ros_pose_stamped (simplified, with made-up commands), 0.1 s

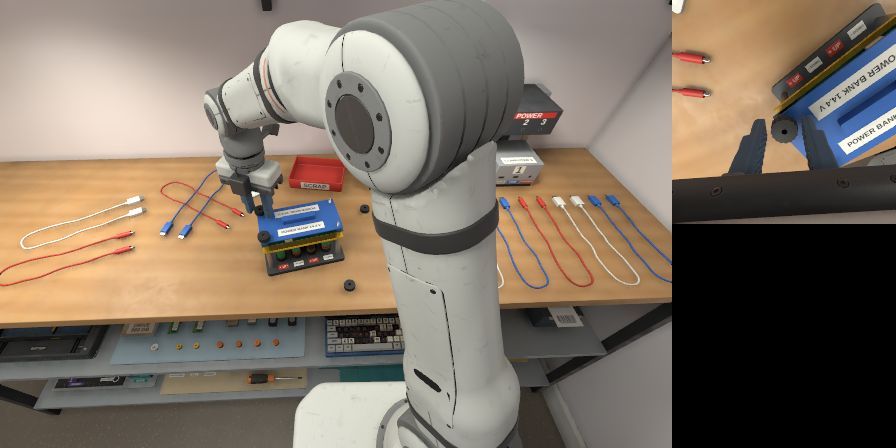R 463 304 120, 1 0 -100, -35 -94 0, 33. Base. Camera 2 149 582, 67 -1 -74, -1 -100 0
pose: {position: {x: 0.4635, y: 0.3042, z: 0.1198}, orientation: {x: -0.984, y: 0.177, z: -0.003, w: 0.001}}
gripper: {position: 0.0330}
base: {forward: 0.0000, left: 0.0000, turn_left: 0.000}

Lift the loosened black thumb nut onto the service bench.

pose: {position: {x: 0.4636, y: 0.3042, z: 0.1195}, orientation: {x: -0.903, y: 0.429, z: -0.002, w: 0.005}}
